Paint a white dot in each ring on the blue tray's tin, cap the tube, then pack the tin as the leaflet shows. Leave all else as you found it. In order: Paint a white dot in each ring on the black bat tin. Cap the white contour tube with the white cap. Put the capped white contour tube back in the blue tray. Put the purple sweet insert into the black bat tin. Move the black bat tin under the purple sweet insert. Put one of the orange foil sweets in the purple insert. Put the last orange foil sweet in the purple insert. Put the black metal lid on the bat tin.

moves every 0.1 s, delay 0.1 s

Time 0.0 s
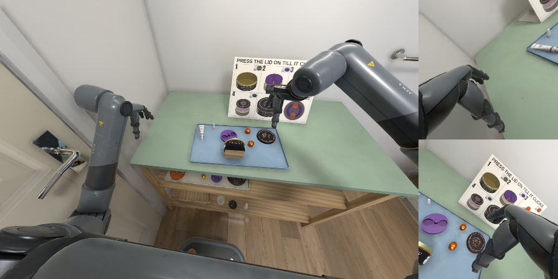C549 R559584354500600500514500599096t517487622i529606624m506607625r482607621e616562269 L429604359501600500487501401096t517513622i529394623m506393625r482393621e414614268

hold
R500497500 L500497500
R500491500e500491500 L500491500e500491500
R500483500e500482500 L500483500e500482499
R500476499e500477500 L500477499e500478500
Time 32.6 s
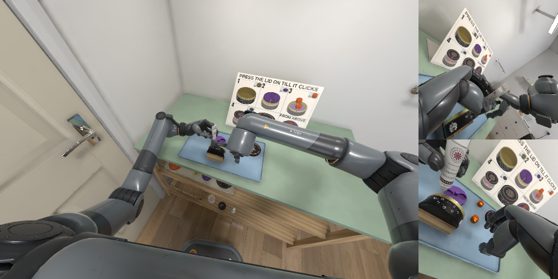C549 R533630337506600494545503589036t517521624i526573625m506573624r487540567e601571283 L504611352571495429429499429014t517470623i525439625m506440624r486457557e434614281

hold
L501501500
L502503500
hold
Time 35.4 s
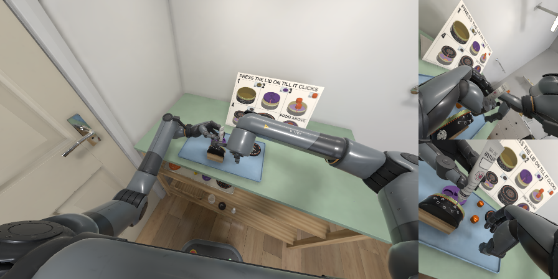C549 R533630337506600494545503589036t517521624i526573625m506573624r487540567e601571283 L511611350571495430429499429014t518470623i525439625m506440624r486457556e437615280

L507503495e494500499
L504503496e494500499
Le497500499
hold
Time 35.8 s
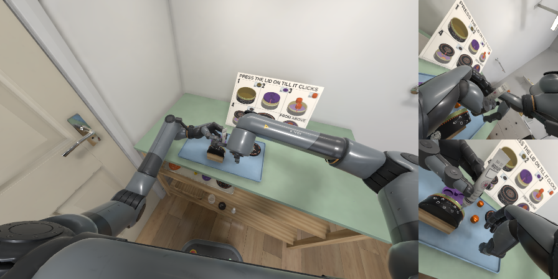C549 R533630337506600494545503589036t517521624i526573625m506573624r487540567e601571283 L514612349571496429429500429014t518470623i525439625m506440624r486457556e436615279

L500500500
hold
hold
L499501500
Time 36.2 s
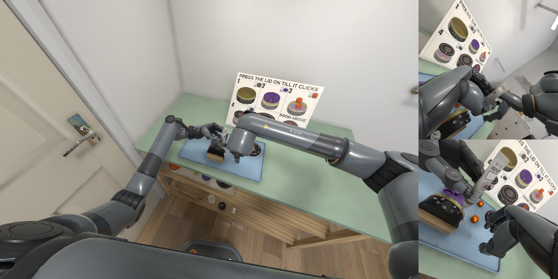C549 R533630337506600494545503589036t517521624i526573625m506573624r487540567e601571283 L514612349571495430429500429014t518470623i525439625m506440624r486457556e435616279

L498502500t500489497
L498502500
hold
hold
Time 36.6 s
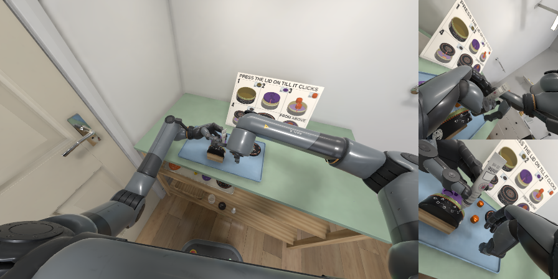C549 R533630337506600494545503589036t517521624i526573625m506573624r487540567e601571283 L513613349571495430429500429014t517470623i525439625m506440624r486457556e435616279

hold
L501499500
L501497500
L497495498
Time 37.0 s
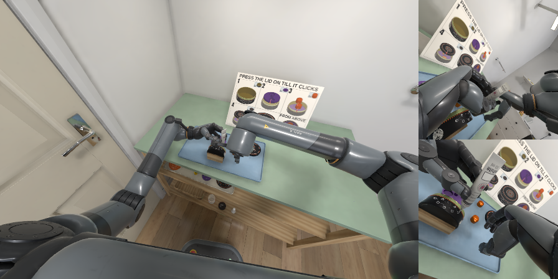C549 R533630337506600494545503589036t517521624i526573625m506573624r487540567e601571283 L513613349571495430429499429014t517470623i525439625m506440624r486457556e435615279

L493495497
L492497497
L494498498
hold
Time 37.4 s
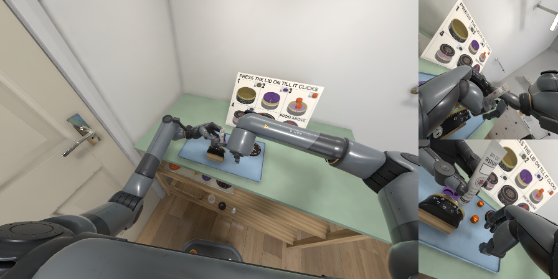C549 R533630337506600494545503589036t517521624i526573625m506573624r487540567e601571283 L511611348571496430430499429014t517470623i525439625m506440624r486457556e434616278

hold
hold
L499501500
L497502500
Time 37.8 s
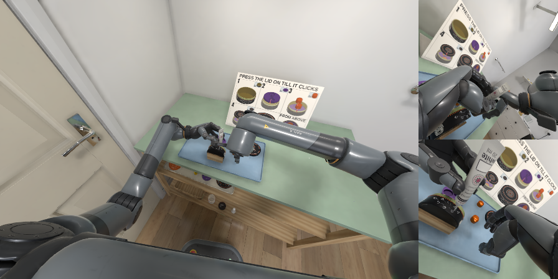C549 R533630337506600494545503589036t517521624i526573625m506573624r487540567e601571283 L510611348571495430429500429014t517470623i525439625m506440624r486457556e433616278

hold
L499501499
hold
hold
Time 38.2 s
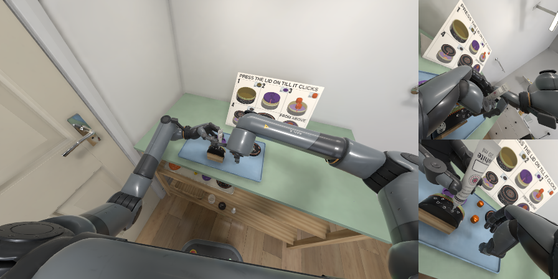C549 R533630337506600494545503589036t517521624i526573625m506573624r487540567e601571283 L510612347571495430429500429014t517470623i525439625m506440624r486457556e433616278

L501498500t502490498
L501495500t502491498i500506498
L501490500t502492498m500504498
L501487499t501493498i500505498
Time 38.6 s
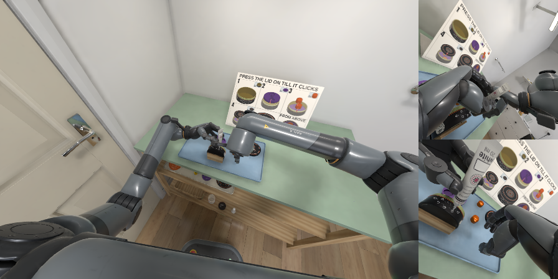C549 R533630337506600494545503589036t517521624i526573625m506573624r487540567e601571283 L510611347571495430429500429014t517471623i525439625m506440624r486457556e433616278

L500491499m500503499
Li500504499m500502499r500500501
Lt501493499
hold
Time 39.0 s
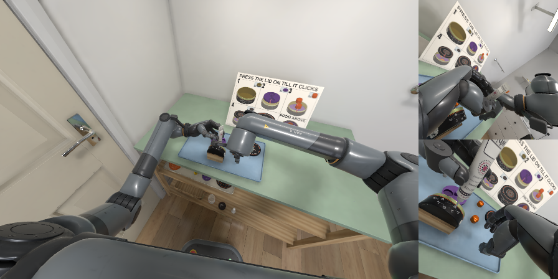C549 R533630337506600494545503589036t517521624i526573625m506573624r487540567e601571283 L510607347571496430430500429015t517471623i525439625m506440624r486457556e433616278

L499501501t501492499i500505499m500503499
L491502503t501489497i500507498m500505498
L483504506t501488497
L482507506t501487497i499509498m500506498
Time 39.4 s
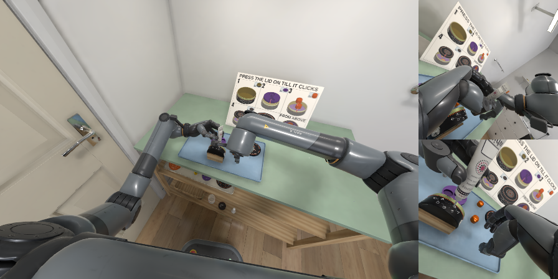C549 R533630337506600494545503589036t517521624i526573625m506573624r487540567e601571283 L507608348571495430429499429014t517470624i525439625m506440624r486457557e431615278

L487509504
L494506502
hold
hold
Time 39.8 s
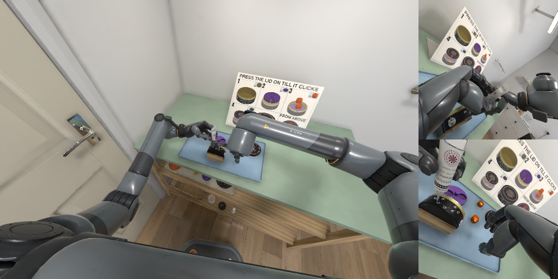C549 R533630337506600494545503589036t517521624i526573625m506573624r487540567e601571283 L503611350571495430430499429014t517471624i525440626m506441624r486457557e431615279

hold
hold
L501501499
L501502499
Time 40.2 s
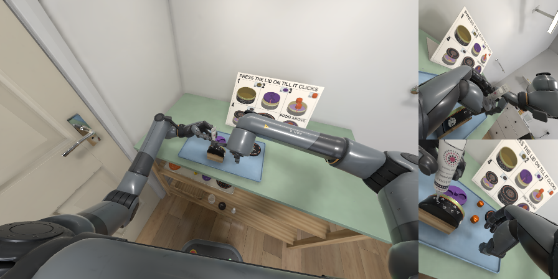C549 R533630337506600494545503589036t517521624i526573625m506573624r487540567e601571283 L503611350571495430429499429014t517471624i525440626m506441624r486457557e431615279

L501502499
hold
hold
hold
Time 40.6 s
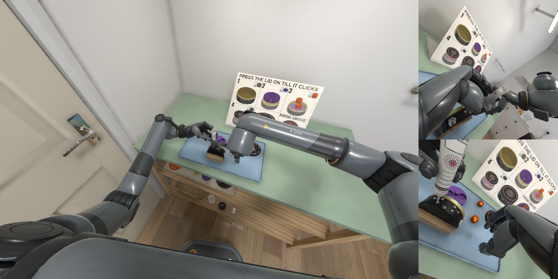C549 R533630337506600494545503589036t517521624i526573625m506573624r487540567e601571283 L503612350571495430429499429014t517471624i525440626m506441624r486457557e431615279

L500498500
L501497500
L508496499
L516497497
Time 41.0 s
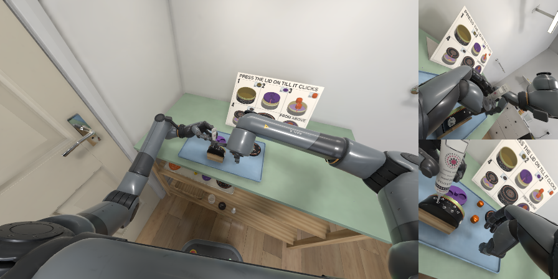C549 R533630337506600494545503589036t517521624i526573625m506573624r487540567e601571283 L503611350571495430429499429014t517471624i525440626m506441624r486457557e431615279

L521500496
L520504496t503487496r500500499
L513504497
L507503498
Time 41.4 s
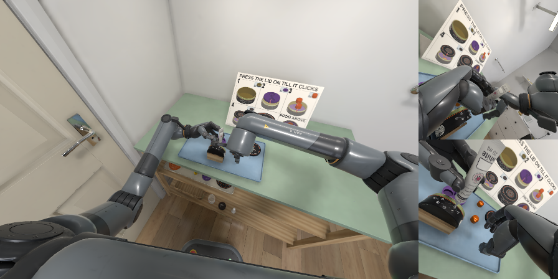C549 R533630337506600494545503589036t517521624i526573625m506573624r487540567e601571283 L512611348571495429429500429014t517470624i525439626m506441624r486457557e434616279

hold
hold
hold
L499502501
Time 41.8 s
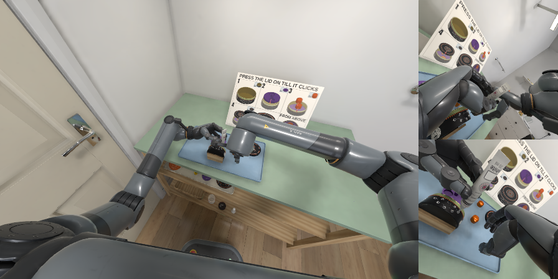C549 R533630337506600494545503589036t517521624i526573625m506573624r487540567e601571283 L513612348571495429429500429014t518470624i525439626m506441624r486457556e435616278

L499503502
hold
L500500500
hold
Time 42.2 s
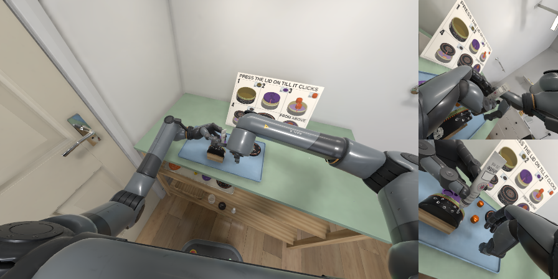C549 R533630337506600494545503589036t517521624i526573625m506573624r487540567e601571283 L513613348571495430429500429014t518470624i525439626m506441624r486457556e435616279

hold
L501499500t501489497i500507497m500505498
L502496499t500490497m500504498
L502491499t500491498i500506498
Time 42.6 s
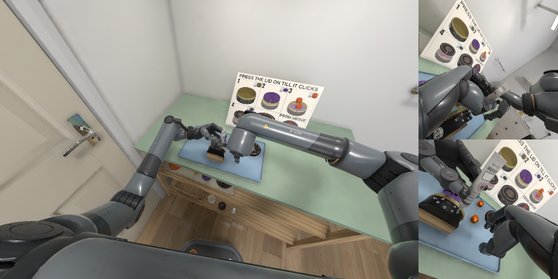C549 R533630337506600494545503589036t517521624i526573625m506573624r487540567e601571283 L513613348571495430429500429014t518471624i525439626m506441624r486457556e435616279

L501488499t501491498
L500491500t501492499m500503499
Lt501492498i500505498r500500501
hold
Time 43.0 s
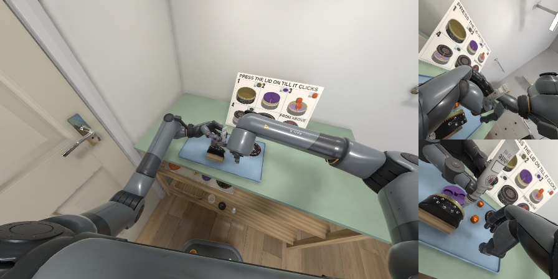C549 R533630337506600494545503589036t517521624i526573625m506573624r487540567e601571283 L513609348571496429429500429015t517471624i525440626m506441624r486457556e435616279

hold
L500505500i500505499
L500509501r500501501
L500509501
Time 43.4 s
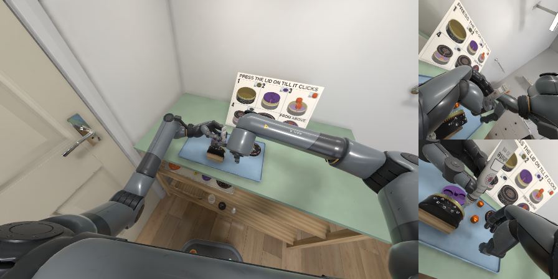C549 R533630337506600494545503589036t517521624i526573625m506573624r487540567e601571283 L513610348571495430429499429015t517471624i525439625m506440624r486457557e435616279

L499506501
L499503500
L499501500
hold
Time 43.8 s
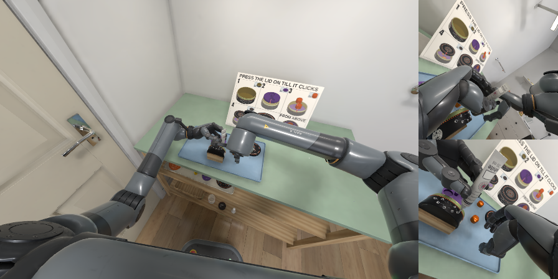C549 R533630337506600494545503589036t517521624i526573625m506573624r487540567e601571283 L513612349571495430429500429015t517471624i525439626m506440624r487458558e435616279

hold
hold
L500501500
L499502500
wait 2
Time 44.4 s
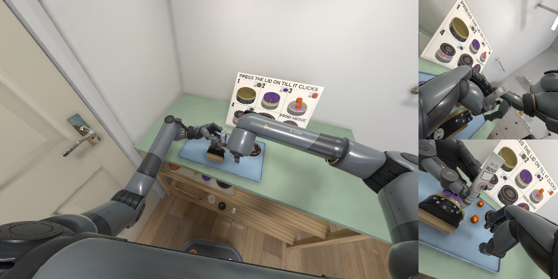C549 R533630337506600494545503589036t517521624i526573625m506573624r487540567e601571283 L513613349571495429429500429015t517471624i525439626m506440624r487458558e435616279

hold
hold
L499499499
hold
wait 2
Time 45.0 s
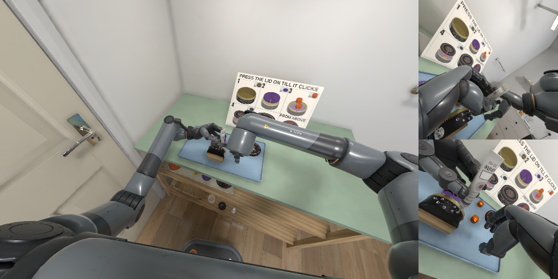C549 R533630337506600494545503589036t517521624i526573625m506573624r487540567e601571283 L513613349571495430429500429015t517471624i525439626m506440624r487458558e435616279

L500500500t502489497i500507498m500505498
Lt502487497i500508498
Lm500506497r500499499
hold
hold
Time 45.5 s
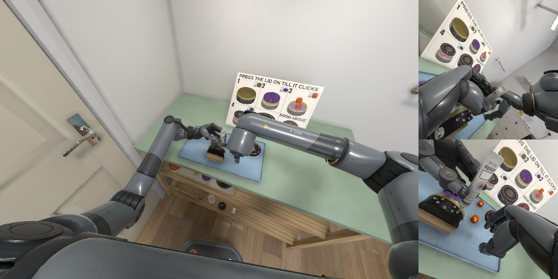C549 R533630337506600494545503589036t517521624i526573625m506573624r487540567e601571283 L513613349571495430429500429014t517470624i525439626m506441624r487458558e435616279

hold
hold
hold
hold
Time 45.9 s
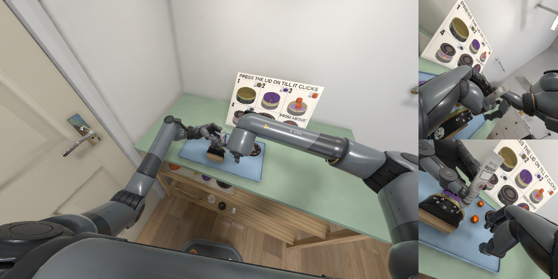C549 R533630337506600494545503589036t517521624i526573625m506573624r487540567e601571283 L513613349571495430429500429014t517471624i525440626m506441624r486457557e435616279

L501498500
L502496499t501490498i500507498m500504499
L502491499i500506498
L501488499t501491498
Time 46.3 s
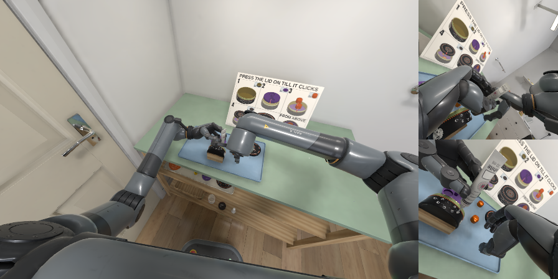C549 R533630337506600494545503589036t517521624i526573625m506573624r487540567e601571283 L513612348571495430429500429014t517471624i525440626m506441624r486457557e435616279

L500491500
Lt501492498i500505498m500503498
hold
hold
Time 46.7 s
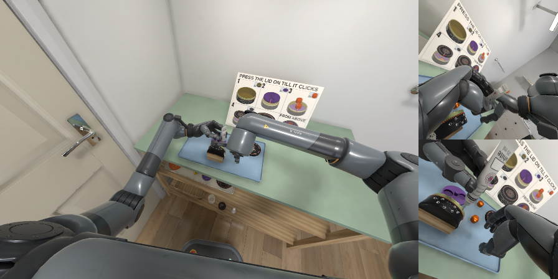C549 R533630337506600494545503589036t517521624i526573625m506573624r487540567e601571283 L513609348571496430429500429014t517471624i525440626m506441624r486457557e435616279

L500493500m500503499r500501501
R500498500 L499486499502500501500
R500490500 L497488498508500507500
R500478500 L495493498514500513500
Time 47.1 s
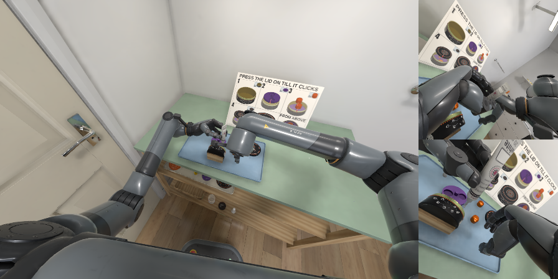C549 R533629337506600494545503589036t517521624i526573625m506573624r487540567e601570283 L513605348571499429429500429015t517471624i525439625m506440624r487458558e433615279

R500461500 L493498497518501517500
R499447500t500501500i500499500m500499500 L492501496520501519500
R498444503 L493502496521501519500
R494449510500499500500 L493502496521501519500
